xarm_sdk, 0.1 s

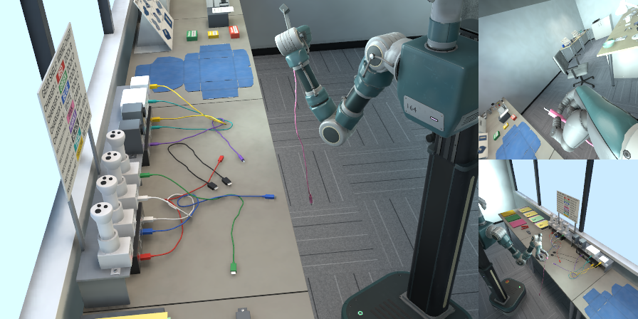R 37 -646 380, -14 -91 -40, -99 15 0, 0, tips 18 35 106, 19 55 108, 6 45 63, -11 44 56, -22 42 51. Base. Camera 1201 858 1168, -43 -70 -57, -83 55 -5
arm.set_servo_cartesian([37.3, -645.5, 380.2, 179.9, -66.6, -98.5])
arm.set_gripper_position(1)
arm.move_thumb(18.3, 35.2, 106.0)
arm.move_index(18.7, 55.1, 108.0)
arm.move_middle(6.5, 45.4, 62.7)
arm.move_ring(-10.5, 43.5, 55.6)
arm.move_little(-22.0, 41.8, 50.7)
base.move(0.0, 0.0, 0.0)

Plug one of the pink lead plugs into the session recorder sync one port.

arm.set_servo_cartesian([37.3, -645.4, 380.3, 179.9, -66.6, -98.6])
arm.set_gripper_position(0)
arm.move_thumb(19.9, 51.4, 96.7)
arm.move_index(22.6, 38.2, 96.0)
arm.move_middle(6.5, 45.4, 62.8)
arm.move_ring(-10.1, 43.7, 55.3)
arm.move_little(-21.5, 41.7, 50.8)
base.move(8.7, -42.3, 0.0)
